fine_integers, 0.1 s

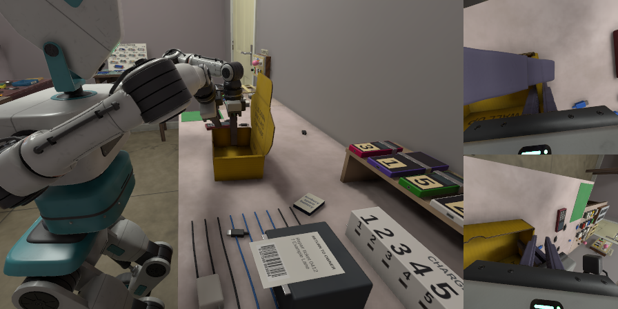R 433 215 112, 22 65 -73, 0 74 67, 22. L 492 213 28, 1 0 -100, 1 100 0, 10. Camera 405 -637 405, 8 89 -46, 100 -10 -1
43272,21483,11151,1220,27416,10544,2176,49231,21306,2786,152,31324,36,969

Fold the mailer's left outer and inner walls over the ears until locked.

43393,21514,11081,1229,27432,10540,2176,49204,21321,1857,139,31416,39,803
